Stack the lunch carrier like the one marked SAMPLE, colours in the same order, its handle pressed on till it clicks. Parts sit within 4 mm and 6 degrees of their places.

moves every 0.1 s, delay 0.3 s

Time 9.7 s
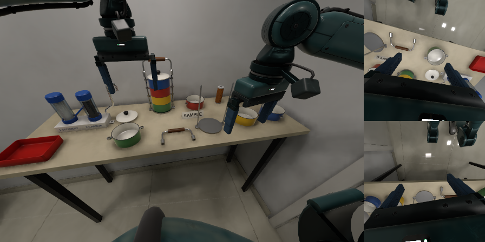C538 R543554315500600500407500463110e612518292 L464537334501600499402501480110e416495279

B519507499
B508503500
hold
hold
hold
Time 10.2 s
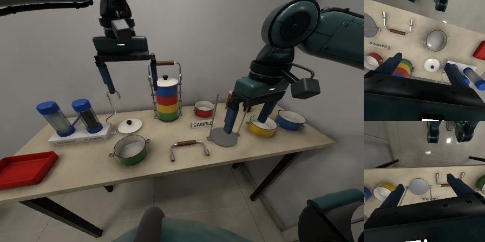C538 R543554315500600500407500463110e612518291 L464537334501600499402501480110e416495278

R500500500
hold
hold
R494502500500497500460 L496500490
R487504500500492500460 L492500479
R479506499500488500460 L487499467
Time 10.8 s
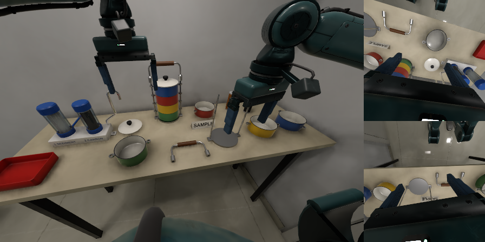C537 R543554315500600500407500463110e612518292 L464537334501600499402501480110e416495279

R473508500500485500460 L483500458
R470509500500482500460 L481500453e466495469
R469510500500481500460 L481500451e468497467
R469510499500482500460 L481499450e470500466
R468510500500482500500 L481500450e471504466
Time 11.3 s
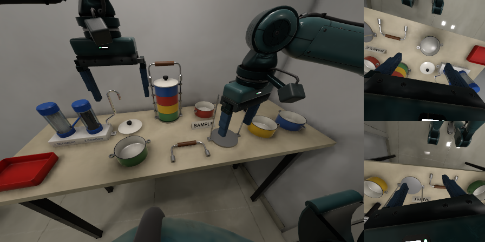C537 R535557314500600500415500448083e606516297 L459537321501600500402501480110e405493271

R468509500500482501500 L481500450e472506466
R469510500500482501500 L481500450e474508466
R469510499500482500500 L481499451e476511465
R469510500500481500500 L482499453e478513466
R468509500500481500500 L485499460e483513472
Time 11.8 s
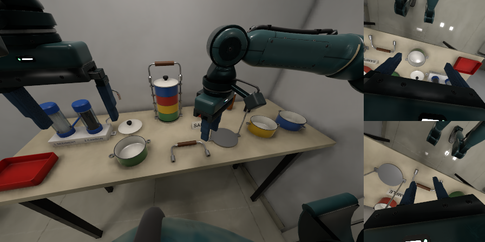C537 R518562314500600500437500422038e592514308 L449537294501600500402501480110e388494252

R469509500501482501500 L488500470e487511479
R469510500500482501500 L493500483
R469510499500482500500
R469510500500482500500
R469510500500482500500e469503505
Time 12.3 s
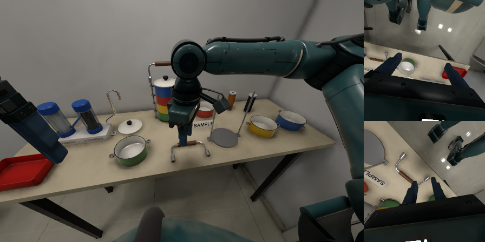C537 R501567314500600500468500405034e575515315 L440537272501600500402501480110e378500236

R469510500500482500500
R469509499501482500500
R468509499500481501500
R469510500500481501500
R469510500500482500500
